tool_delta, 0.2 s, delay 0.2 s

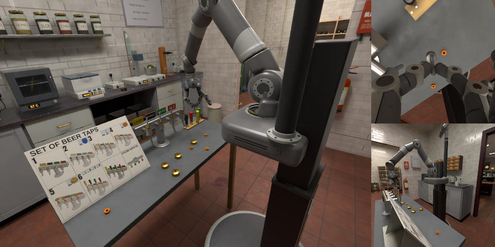R 36 370 1110, 8 100 2, 99 -8 13, 3, tips 0 -14 176, 30 99 175, 0 12 178, -30 98 175. Base. Camera 1392, -3 42 91, 100 6 0

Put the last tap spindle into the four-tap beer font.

R469452432500500488497t500506498i500497501m500490496r500497501 B500500500
